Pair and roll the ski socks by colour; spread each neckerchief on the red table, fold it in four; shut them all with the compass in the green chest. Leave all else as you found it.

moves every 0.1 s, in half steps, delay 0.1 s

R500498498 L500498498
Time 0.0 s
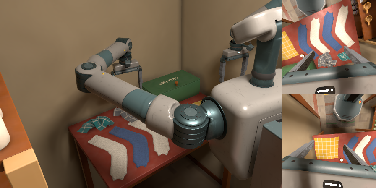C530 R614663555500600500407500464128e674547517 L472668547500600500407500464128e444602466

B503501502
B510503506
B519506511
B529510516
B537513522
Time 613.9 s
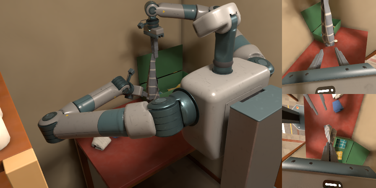C530 R512635585503600502447500585002e594584582 L489674550532562572591500459050e409639440

hold
hold
hold
hold
hold
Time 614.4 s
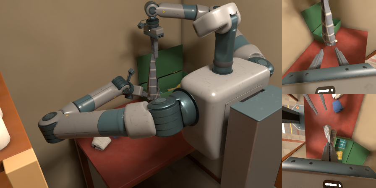C530 R512635585503600502447500585002e594584582 L489674550532562572591500459050e409639440

hold
hold
hold
hold
hold
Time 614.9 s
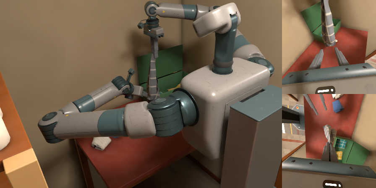C530 R512635585503600502447500585002e594584582 L489674550532562572591500459050e409639440

hold
hold
hold
hold
hold
hold
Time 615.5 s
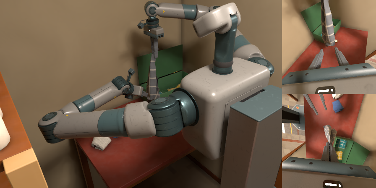C530 R512635585503600502447500585002e594584582 L489674550532562572591500459050e409639440

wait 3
R503500497500508502500 L502500502500502500500
R505500495500516502500 L499502506500506500500
R506498491502524502500 L498504510500510500500
R506498491502528500500 L497504512500512500500
R506496489502532500500 L497504512498512500500
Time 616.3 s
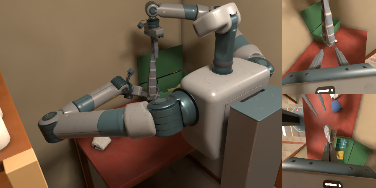C530 R512635585502600502453499588002e594584582 L488674551534562571590500457050e409639440

R506496491500534500500 L495504513498512500500
R506496489500536500500 L495504515498514500500
R508498490500538500500 L495504515498516498500
R509498488502540502500 L496504518498516498500
R509498488502542502500 L494506517498516498497e501482515
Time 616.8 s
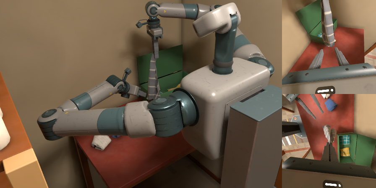C530 R513635583503600502473499596002e595582582 L487675554540562567586499449050e409636441

R509496488502544502500 L496506518500516498500
R509496488500546500500 L494506519500516498500
R509498488500548500500 L494506517500516498500
R509498488502548500500 L494506519500516498500
R509498488502548502500 L496506518501516496500
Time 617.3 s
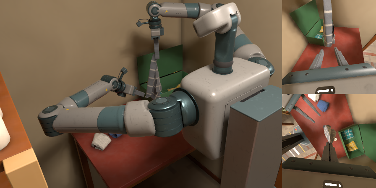C530 R514635581503600502504498600002e597581582 L486677558549562561579497439047e409634444

R509496488502548502500 L496506518503516497500
R509496486502550502500e503484495 L496506518503516497500
R509496486502550500500 L496506518503514495500
R507496485502550500500 L499506516503512495500
R507496487502550500500 L499508514505512495500
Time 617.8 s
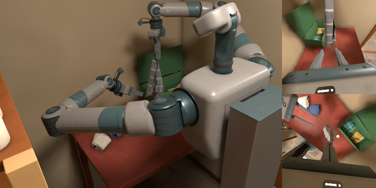C530 R516634579503600502541497591002e599578581 L484679562558560555571496430047e410638447

R509498486500548500500 L499506514505510495500
R509498486500548502500 L499508512505510495500
R509498486502548502500 L501506513508508493500
R509496488502548502500 L502506511508506493500
R509496488502546500500 L504508509508506493500
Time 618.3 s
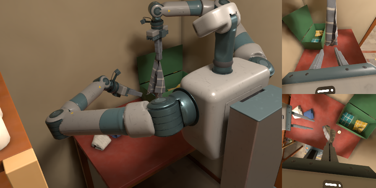C530 R517634576503600502570497571002e600575580 L484680566565555552565495424047e412643449

R509498488502544500500 L504506509508504493500
R509498488502542500500 L506510510508504493500
R506498489500542500500 L506508510510504492500
R506496489500540502500 L508510510510504490500
R506496489500538502500 L508508510511504488500
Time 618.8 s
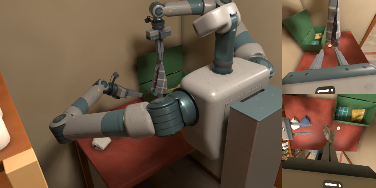C530 R518634574503600502589496546002e601573579 L484683568569549553562496422047e415650450

R506498489502536500500 L508510510511502488500
R508498490502534500500 L510510508511502488500
R506498491502530500500e499488494 L512510511511502488500
R506496491502528500500e501488494 L512510511513502486500
R506496493500524500500e499490496 L512510511513502486500
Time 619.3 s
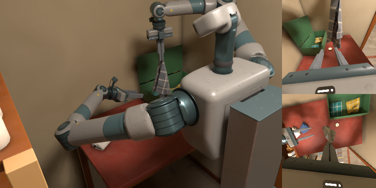C530 R519634572503600502597497524002e602571578 L486685570574540554560497420047e418659450

R506498493500522500500 L510510508513502486500
R503498495500518500500 L510510508511502486500
R503498495500514500500 L510510508511502488500
R503498495500510500500 L510510510511500488500
L510508508511500488500
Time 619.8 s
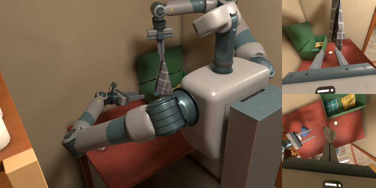C530 R520634571503600502600497507002e603569577 L488687572579527556558498419047e423669450

R503498497502504500500 L510508508511500488500
R502498498 L509508506511502488500
L509506506508502490500
L509506506508500491500
L507504506506500493500
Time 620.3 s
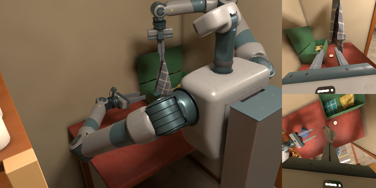C530 R520634571503600503600497504002e603568577 L489689574581517557558499418047e429677451

L507504504506500493500
hold
hold
hold
L502498498
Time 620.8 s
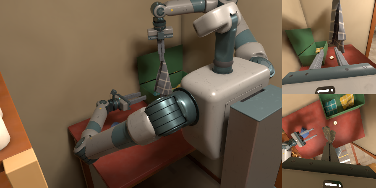C530 R520634571503600503600497504002e603568577 L490690575582511557557500418047e432680452

hold
hold
hold
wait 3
L517498508
L533496517
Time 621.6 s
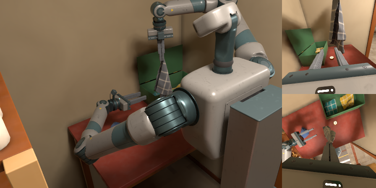C530 R520634571503600503600497504002e603568577 L490690575582511557557500418047e432680452

L551496527e517500536
L561496532e522500542
L566496535e525500544
L568494535502500500503e529502547
L564494534
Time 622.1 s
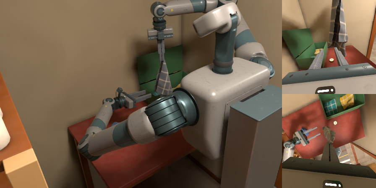C530 R520634571503600503600497504002e603568577 L499690581582511557557500418047e435681458

L559494531
L546496524
L535496516
L519496508
hold
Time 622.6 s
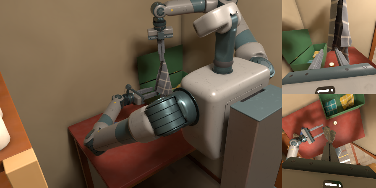C530 R520634571503600503600497504002e603568577 L511690587582510557557500418050e440681465

hold
L500498498500500500493
hold
hold
hold
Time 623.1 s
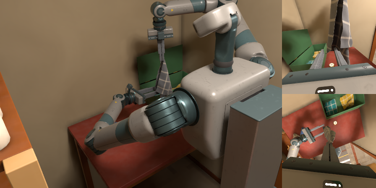C530 R520634571503600503600497504002e603568577 L512689588582510557557500418043e440681466

L500498498500500500484
hold
L500498498500500500490
L501498496500500500490
L501498496500500500493
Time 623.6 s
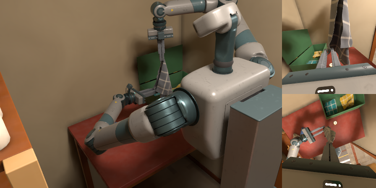C530 R520634571503600503600497504002e603568577 L512690588582510557557500418017e440681466

hold
hold
hold
L502498498500500500495
L502498498500500500495
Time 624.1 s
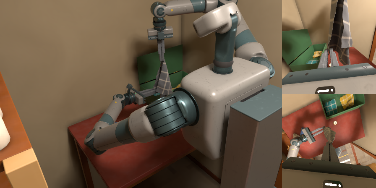C530 R520634571503600503600497504002e603568577 L512690588582510557557500418010e440681466

hold
hold
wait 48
R502498498500492500500 L491494496499500504500
R504498501500482500500 L478490495496500509500
R504498501498472500500 L466488495493500513500
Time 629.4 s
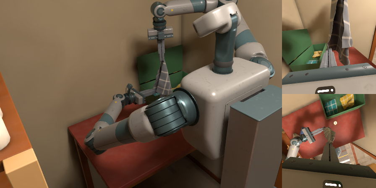C530 R520634571503600503600497505002e603568577 L511689588582511557557500418002e440681466

R503498503498466500500 L462486494491502514500
R503498503498462498500 L459484493490502516500
R505500503500460498500 L455484492490502518500
R505500503500458498500 L455482490490502518500
R505498503500456498500 L454482488488502518500
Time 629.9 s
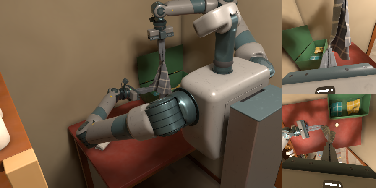C530 R521634572503600503595496530002e603571578 L503687587580524555556501417002e432671466

R505496503498456498500 L456482484488502520500
R505498505498458498500 L457484480488502520500
R503500505498458498500 L458482477489502520500
R503502505500460498500 L461482473489502520500
R503504505501460496500 L460480469489502522500
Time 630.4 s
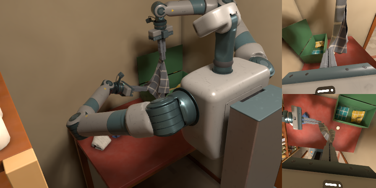C530 R521634574504600503581495558002e603573579 L494684584577539551555502417002e425658465

R503506505499460496500e491510504 L460482467487502522500
R503508505499460496500 L459480464487502522500
R503510505499460496500 L461482465487502522500
R505512507499460496500 L461482465487504524500
R505514507497460495500 L462480465487504524500
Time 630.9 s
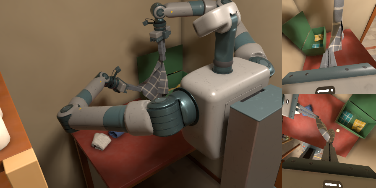C530 R522635575506600504564493577002e603575580 L486681578571553547554503416002e419646463

R505514507497460495500 L464480466487504524500
R503516507497460495500 L468480467487504524500
R503516507497460495500 L472482467487504524500
R503518507497460495500 L473480465486506526500
R504520509497460495500 L475480464486506526500
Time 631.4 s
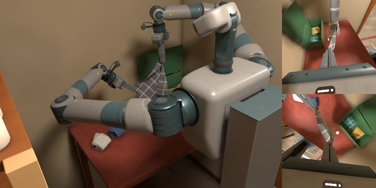C530 R522639577508600504537494593002e601579582 L478677571561569539551504414002e415634461

R504524509497460495500 L480480461486506526500e497440505
R504526509497458495500 L482480461486506526500
R504528509497458495500 L484480460486508526500
R505532507495460495500 L488480461484508525500
R502532509495460493500 L490482461484508525500
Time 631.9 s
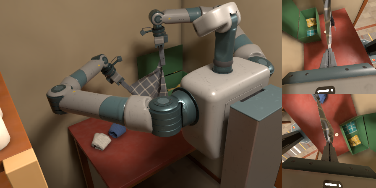C530 R522644579511599504511495599002e600583583 L474673564550581531547504412002e414622462

R502534509495462493500 L493484466484508525500
R502534509495462493500 L497486469487508524500
R502536509495464495500 L498488473487510524500
R502538509495464495500 L499490475485510523500
R502542509495464495500e487528505 L501492478485510523500
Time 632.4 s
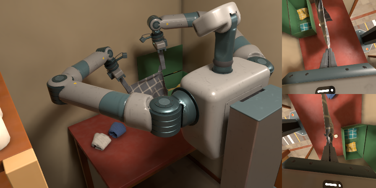C530 R523652582515599504480499598002e598589585 L472671557535592518540502409002e416612465

R502544511495464495500e483528504 L502492480485510521500
R502548511495464495500e485530505 L504494480485510521500
R502548511493464494500e483530504 L502492482485508521500
R500546508493466494500 L504494482485508521500
R500542508495470495500 L503494484486508519500
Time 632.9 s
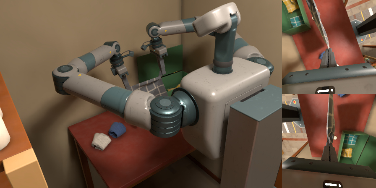C530 R523662584518598503456505590002e596594586 L472669553522597506534498406002e420605471

R501536506497474495500 L503494486488508516500
R501530504497478495500 L501494488489506512500
L500496490494504509500
R502508500
hold
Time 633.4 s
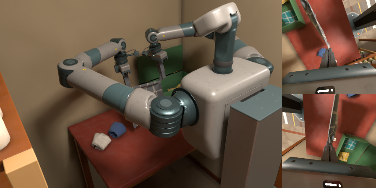C530 R522669585520598503443509581002e594599586 L473669551512599498530494405002e424601477

hold
hold
hold
hold
hold
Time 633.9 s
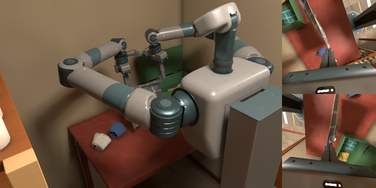C530 R522669585520598504442509581002e594599586 L473669551511599498530494405002e425601477

hold
hold
hold
hold
hold
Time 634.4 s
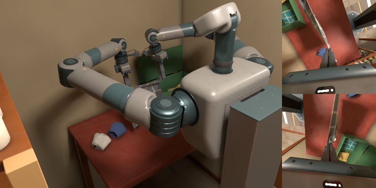C530 R522669585520598504442509581002e594599586 L473669551511599498530494405002e425601477

hold
hold
hold
hold
R506520493498500498500 L504520493497500497500
R511542486497500497500 L509544488495500497500
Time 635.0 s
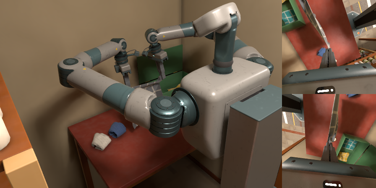C530 R522669585520598504442509581002e594599586 L473669551511599498530494405002e425601477

R517564479493500494500 L512566480493500494500e497540505
R520572476493500494500 L515574477493500494500e496540501
R523570468 L519570469e494538499
R527566461497502497500 L525566460495500497500
R531558453 L529558453
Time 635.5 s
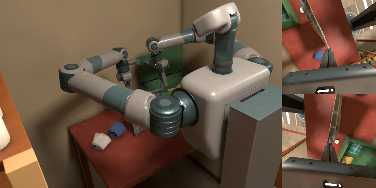C530 R525682581523597500442514581002e594606587 L475682547515599493530489405002e424607477

R533558450497502497500 L532556448
R536556448 L534558448498500498500
R536558448496500499500 L534558448
R536558448496500501500 L534560448496500499500
R536560448 L534560446
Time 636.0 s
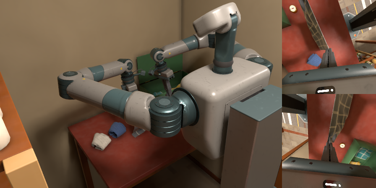C530 R532694572524597498443516581002e598613588 L482694537516598492530487405002e422614475

R536560446495502503500 L534560446496502501500
R538562447 L537560444
R539564443497502503500e522538501 L537562443
R539566441497500503500 L540566439
R542568439 L540570437500500502500
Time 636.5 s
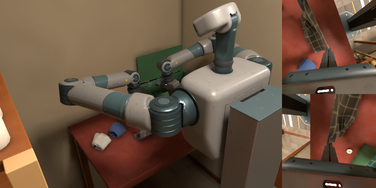C530 R539707561522597495443517581002e603621589 L489707527515598490529486405002e421621474

R542572438500500502500 L541572435
R542572438501500504500 L542572438502500502500e502546498
R542572438 L540572437e504546499
R539568441501500504500 L540570439503500503500
R539564445501500504500 L537566443
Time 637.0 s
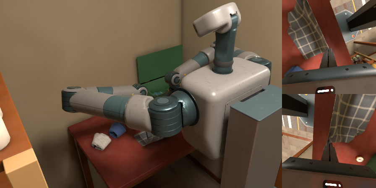C530 R546720550520598495442516580002e606630588 L496720516513599490530487405002e422630474

R536562448503502507500 L534560446503500505500
R533558452502502509500 L533558450503500505500
R530556455504500511500e523544491 L531554453505500507500
R527552459503500513500e525542489 L528552457506500510500
R525546462505500513500e527540489 L525546462508500510500
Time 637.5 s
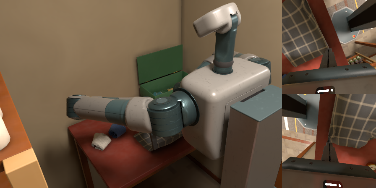C530 R553734539514599497442511581002e610641587 L503734505509599493530490405002e424640475

R521540468505500513500e531538490 L521542468508500510500
R518534475505500513500e531532490 L516534475508500510500
R514528481503500515500e533524491 L511530480506500510500
R509522486503500513500e532518495 L507524485507500508500
R507516487501500513500 L506520489505500507500
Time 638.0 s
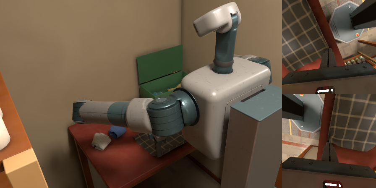C530 R557742534505600500441503581002e616648585 L507741500503600498531497405002e428648477

hold
L501506494502500502500
hold
hold
R500500498
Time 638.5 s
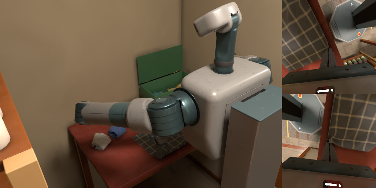C530 R558744533500600500441500581002e620650584 L508744499500600500531500405002e430651478

hold
R500496500500500498500 L498496498
R500488502501500496500 L498488500498500498500
R497478505501500494500 L495478503
R494470507501500494500 L494468507499500496500
R492462509502500492500 L492462509499500496500
R491458512502500492500 L492458510497500495500
